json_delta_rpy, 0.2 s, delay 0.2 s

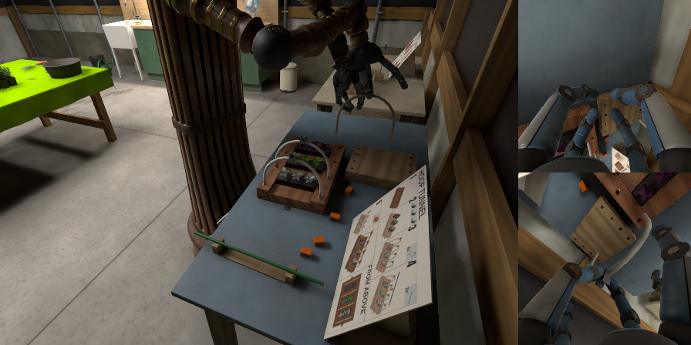R 571 260 1114, 33 12 -94, -36 93 -1, 9, tips 0 -16 178, 115 0 177, 1 13 178, -116 0 177. L 450 401 988, 40 9 -91, 41 87 26, 39, tips 0 29 179, 29 0 179, 0 -29 179, -29 0 179. Base. Camera 1027 -750 1510, -59 55 -58, 70 71 -4

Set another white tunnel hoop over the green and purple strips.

{"right": {"position": {"x": -31.3, "y": -36.3, "z": 2.1}, "grip": 0.00}}
